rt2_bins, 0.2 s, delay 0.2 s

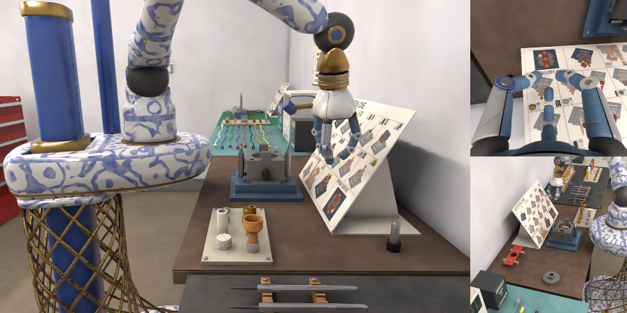R 449 -293 166, 15 15 -98, 69 69 21, 27, tips 0 -21 146, 18 11 147, -18 11 147. Base. Camera 79 -943 337, 22 95 -24, 97 -23 -1

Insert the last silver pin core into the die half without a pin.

0 129 115 138 126 130 71 207 128 128 128 128 128 128 128 128 128 128 128 128
